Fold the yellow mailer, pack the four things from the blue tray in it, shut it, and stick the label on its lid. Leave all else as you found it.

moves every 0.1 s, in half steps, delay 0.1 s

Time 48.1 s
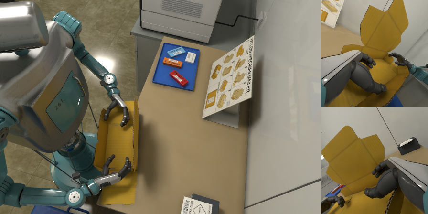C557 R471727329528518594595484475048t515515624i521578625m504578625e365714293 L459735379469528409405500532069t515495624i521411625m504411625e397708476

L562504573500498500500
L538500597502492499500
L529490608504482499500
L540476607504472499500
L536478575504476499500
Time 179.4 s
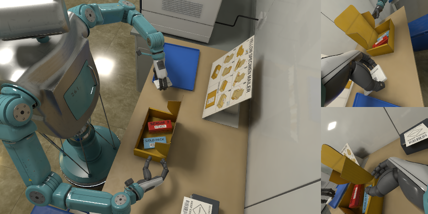C557 R510717324510517598596524486039t515519624i521574626m504574625e410707294 L509719422501600500466500594051t515487624i521421626m504421625e468679507

L448496384498534501500
L454498382500530500500
L461498374500518500500
L467500370
L472500369
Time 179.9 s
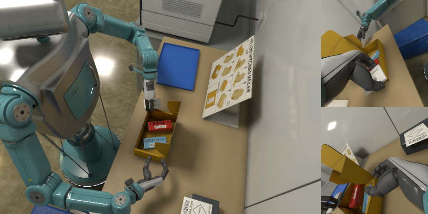C557 R510717324510517598596524486039t515519624i521574626m504574625e410707294 L499719392501600500486500599051t515487624i521421626m504421625e479690486

L477498372
L487498385
L500500400
L530508417
L555522434
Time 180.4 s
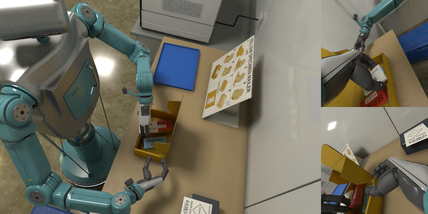C557 R510717324510517598596524486039t515519624i521574626m504574625e410707294 L497719359501600501486499599051t515487624i521421626m504421625e486693451

L550554460
L528580484
L512576499
L505554504
L502530503
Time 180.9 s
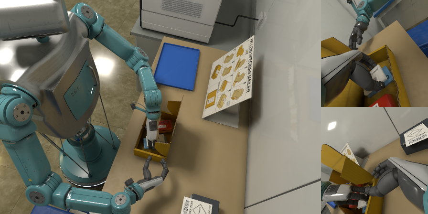C557 R510717324510517598596524486039t515519624i521574626m504574625e410707294 L504735354501600500486500599051t515487624i521421626m504421625e483696446

hold
hold
L500500500
Rt500497500i500503500m500503500 Lt500492499i500504499m500503499
Rt500492500i500508500m500509500 Lt500497500i500501500m500501500
Rt500486500i500514500m500514500 Lt500501500i500499500m500499500
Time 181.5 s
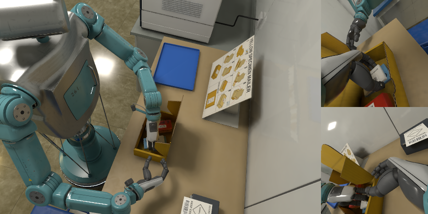C557 R510717324510517598596524486045t515517624i521577626m504577625e410707294 L504736354501600500486500599051t515487624i521421625m504420625e482697446

Rt500483500i500517500m500517500 Lt500501500i500499500m500499500
Rt500481500i500517500m500518500 Lt500502500i500498500m500498500
Rt500482499i500515500m500518500 Lt500502500i500497500m500497500
Rt500486498i500511499m500514499 Lt500506500i500494500m500494500
Ri500508498 Lt500510500i500490500m500490500
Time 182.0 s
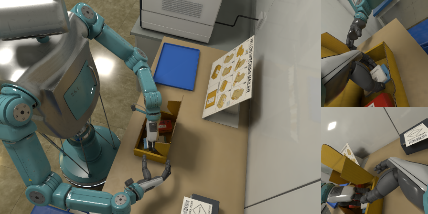C557 R510717324510517598596524486093t515493624i521600626m504601626e410707294 L504736354501600500486500599056t515489624i521418625m504418625e482697446

Rm500503500 Lt500514500i500486500m500486500
Lt500515500i500486500m500485500
Li500490500
hold
hold
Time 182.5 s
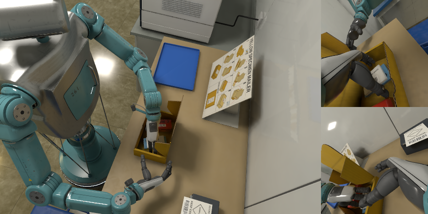C557 R510717324510517598596524486096t515488623i522606624m504606626e410707294 L504736354501600500486500599093t515508624i521399626m504399625e482697446

hold
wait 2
L500494500
L496462501
L492428506
L481422534
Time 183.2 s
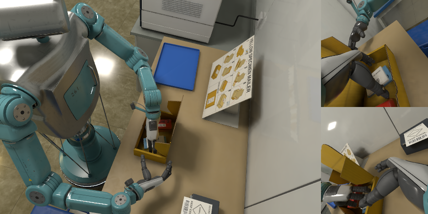C557 R510717324510517598596524486096t515488623i522606624m504606626e410707294 L503731354501600500486500599094t515508624i521399626m504399625e483696446

L470438567
L483466608
R502504503500498500500 L503488635
R518528514500482500500 L513498628e485482624
R535552526500466500500 L515498606e482476603
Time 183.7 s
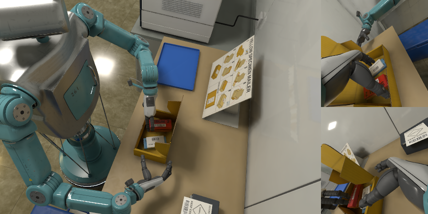C557 R510718325508517598596524488096t515488623i522606624m504606626e410707294 L500720379502600499486501599094t515508624i521399626m504399625e484694466

R533550538500460500500 L513490570498496501500
R517526550500464500500 L502470516496488501500
R500506547498474501500 L490438463493480500500
R489500528 L480400420491476502500
R487502510 L482376403488472501500
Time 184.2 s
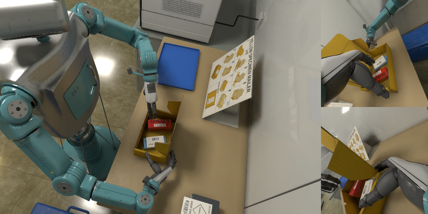C557 R514726336479516596596524517096t515488623i522606624m504606626e432701301 L501710384501600495475505597094t515508624i521399626m504399625e483690478

R493502500 L494372409488470501500
L516376421488470501500
L542378423487472500500
L562392426489472498500e532418423
L575420434489472498500e525422446
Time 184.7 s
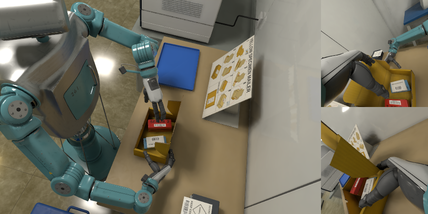C557 R512726336479517596596524517096t515488623i522606624m504607626e430703301 L507673359504599485448515584094t515508624i521399626m504399625e497673445

R498500501 L598450441487472500500e512444459
Rm500498499 L630476443487470500500
L638492447487472500500
L622504459488474497500
Rm501499500 L590520473490480497500
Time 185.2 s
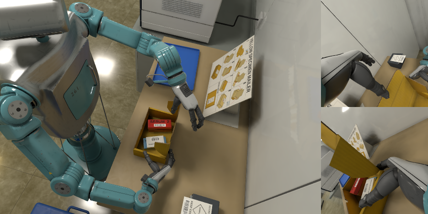C557 R512726336479517596596524516096t515488623i522606624m504606625e430703301 L535666345507597477430521568094t515508624i521399626m504399625e498662435

L555550486495490496500
Rm501499501 L513558500
L461534514
Rm500499501 L421510524
L408508527501504502500e500532537
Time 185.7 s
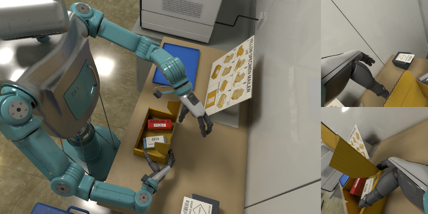C557 R512726336479517596596524516096t515488623i522606624m505606625e430703301 L539674344510596474426525562094t515508624i521399626m504399625e496666433

L408516527502506503500e498530534
Rm499501500 L411526524502506503500e494534529
L412536523502506503500t500501500
L418546524502506506500
L424554522502506506500
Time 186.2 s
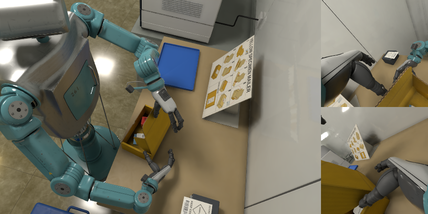C557 R512726336479517596596524516096t515488623i522606624m504606626e430703301 L514681350508596474429523566092t515506625i521399626m504399625e495676441

L429562518502506506500
L435568516502506506500t501502499
L442576516502506506500t501503499e465556524
L450584513502508506500
L457592510499508506500t500504499
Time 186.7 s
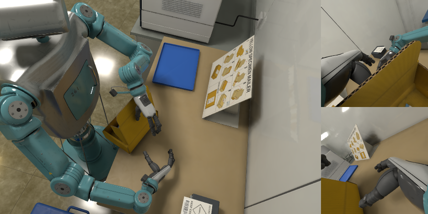C557 R512726337479517596596524516096t515488623i522606624m504606626e430703301 L495701355501597476432518571093t515507624i521399626m504399625e486692449

L468592507495506504500t500502500
L476588508492508503500
L483580508486510501500t499506499
L489572508475510496500t499511497
L494562512465512494500t497518496
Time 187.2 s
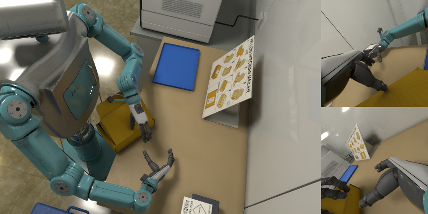C557 R512726337479517596596524516096t515488623i522606624m504606626e430703301 L489717356498594465437526573078t518492627i521399626m504399625e478701458

L496558515461514494500t496525494
L498556514462516493500t494531492
L501556512463514488500t492533491
L506558508464510482500t490536490
L502502496503500500500t487539489i500501500m500501500
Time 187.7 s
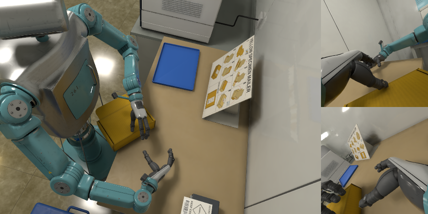C557 R512726337479517596596524516096t515488623i522606624m504606626e430703301 L489719358497574432451558565074t525488627i521399626m504399625e468704478

Lt483542488
Lt483536487
Lt487521490
L502520506498498497500t487519491
L505520504t487516492
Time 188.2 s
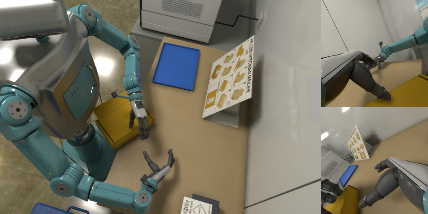C557 R512726336479517596596524516096t515488623i522606624m504606626e430703301 L488716357495579438447550568096t517513623i521400626m504399625e471703475

Lt487515492
L505518504t487513493
L505516504t487511494
L506514501t487510494
L506512501t487508495
L507510502t488506496
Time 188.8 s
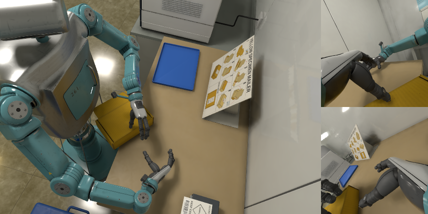C557 R512726336479517596596524516096t515488623i522606624m504606626e430703301 L488716356495579438447550568096t515514622i521400626m504399625e471703474

Lt489504497
L507508502t490502497
Lt490500498
L506508501t491499499
Lt493497499
Lt494495500
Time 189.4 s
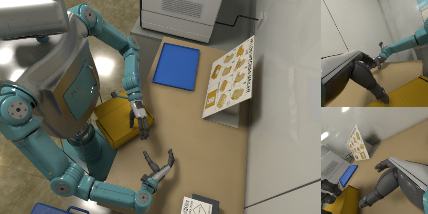C557 R512726337479517596596524516096t515488623i522606624m504606626e430703301 L488716356496579438447550568096t511515622i521400626m504399625e471703474

Lt494494500
Lt495493501
Lt498493501
Lt499493501
Lt499493501
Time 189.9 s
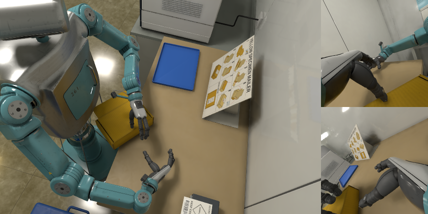C557 R512726337479517596596524516096t515488623i522606624m504606626e430703301 L488716357496579439447550568095t509510622i521400626m504399625e471703474

Lt500495500
Lt501498500
Lt502501500
Lt502504500
Lt501505499
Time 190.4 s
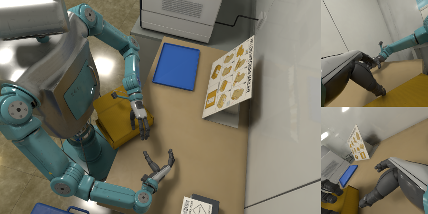C557 R512726337479517596596524516096t515488623i522606624m504606626e430703301 L489717356496579438448551568085t511500623i521400626m504399625e471703474

Lt500506499
L500500500t501506499
Lt501506500
Lt501507500
Lt501507500
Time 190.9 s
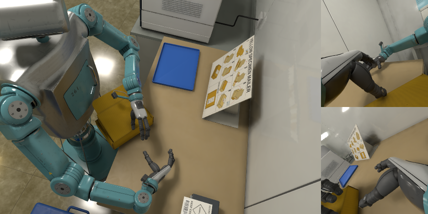C557 R512726336479517596596524516096t515488623i522606624m504606626e430703301 L489717356496578438448551568087t512502623i521400626m504399625e471703474

Lt502508499
hold
Lt502509498
Lt501508498
Lt501509498
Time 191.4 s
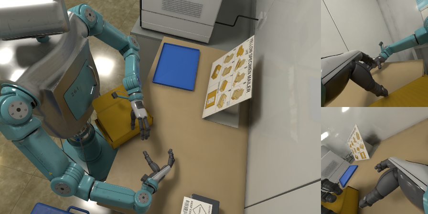C557 R512726336479517596596524516096t515488623i522606624m504606626e430703301 L489716356496578438448551568089t514504625i521400626m504399625e471703474

hold
hold
Lt500506498
hold
Lt500505498
hold
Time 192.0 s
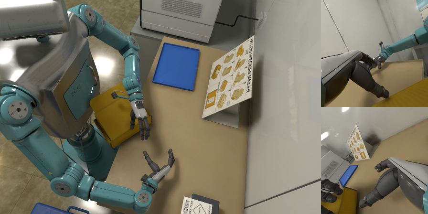C557 R512726337479517596596524516096t515488623i522606624m504606626e430703301 L489717356496578438448551568093t515508624i521400626m504399625e471703474

Lt500504499
Lt500503500
Lt500502500
Lt500501500
hold
hold
hold
hold
hold
Lt500501500
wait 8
Lt499501500
hold
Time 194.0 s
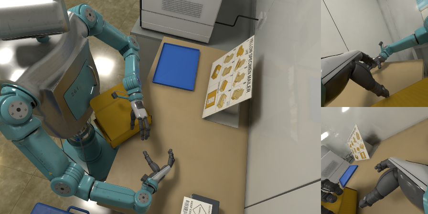C557 R512726337479517596596524516096t515488623i522606624m504606626e430703301 L489717356496578438448551568091t515506625i521400626m504399625e471703474

Lt499501499
hold
hold
Lt500501500
hold
Lt500500501
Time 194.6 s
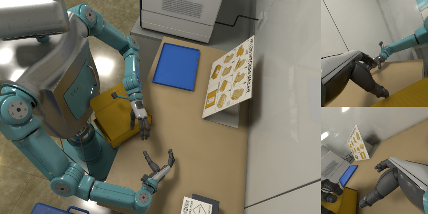C557 R512726337479517596596524516096t515488623i522606624m504606626e430703301 L489717356496578438448551568091t515506624i521400626m504399625e471703474

hold
hold
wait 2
Lt500501499
hold
hold
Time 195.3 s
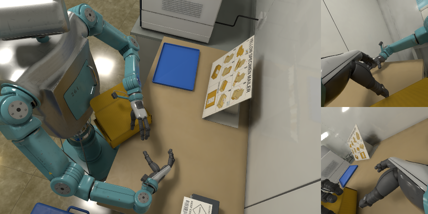C557 R512726337479517596596524516096t515488623i522606624m504606626e430703301 L489717356496578438448551568091t515506625i521400626m504399625e471703474

hold
hold
L504506502
L505510504
L509512508
L512512513
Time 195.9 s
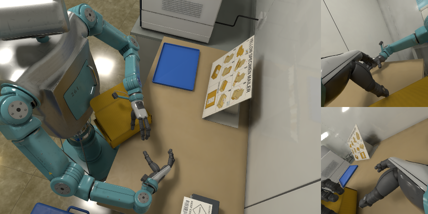C557 R512726336479517596596524516096t515488623i522606624m504606626e430703301 L490718357496578438448551568090t516505624i521400626m504399625e471703475

L519508516
L523506520t498505500
L524502522t498505499
L526500521
L526498521t499503500
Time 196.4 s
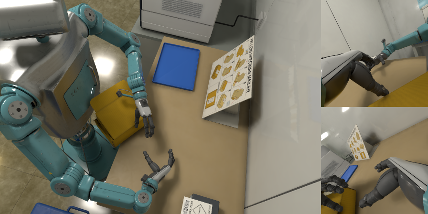C557 R512726337479517596596524516096t515488623i522606624m504606626e430703301 L495719362496578438448551568091t515506624i521400626m504399625e473699480

L526500521
L526500521
L526500521
L526500521t500499500
L524500522
